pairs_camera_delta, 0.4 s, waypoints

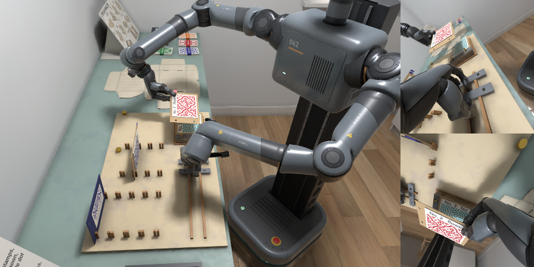R -115 -154 1197, 95 33 0, -22 65 73, 0, tips 17 39 123, 24 54 125, 6 54 124, -14 43 57. L -24 126 1051, -4 76 65, 26 64 -73, 13, tips 17 -25 108, 26 -66 109, 6 -44 75, -13 -40 66. Base. Camera 814, 3 -76 -65

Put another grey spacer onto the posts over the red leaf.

R: position x=+19 y=+31 z=+33 rotation rx=+1.0 ry=+5.0 rz=-5.1 grip=+1 thumb thumb_x=+4 thumb_y=+27 thumb_z=-13 index index_x=-1 index_y=-18 index_z=-8 middle middle_x=+0 middle_y=-13 middle_z=-7 ring ring_x=+0 ring_y=+0 ring_z=+0 | L: position x=+0 y=+0 z=+0 grip=-1 thumb thumb_x=+0 thumb_y=+0 thumb_z=+0 index index_x=+0 index_y=+0 index_z=+0 middle middle_x=+0 middle_y=+0 middle_z=+0 ring ring_x=+0 ring_y=+0 ring_z=+0 | base forward=+0 left=+0 turn_left=+0.0
